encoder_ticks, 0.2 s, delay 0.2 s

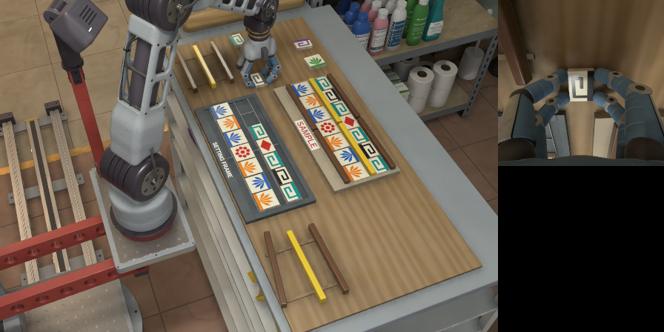R joints -30 15 111 0 54 30, 734 240 26, 1 0 -100, 100 0 1, 33, tips 18 -24 147, 18 25 147, -18 25 147, -18 -25 147. Torso joints 245. Base. Camera 245 -946 1165, 23 60 -77, 93 -36 0
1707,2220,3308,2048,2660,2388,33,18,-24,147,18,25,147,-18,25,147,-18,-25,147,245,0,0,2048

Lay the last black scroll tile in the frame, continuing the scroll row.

1707,2217,3304,2048,2666,2388,17,18,-16,144,18,11,143,-18,11,143,-18,-11,143,245,0,0,2048
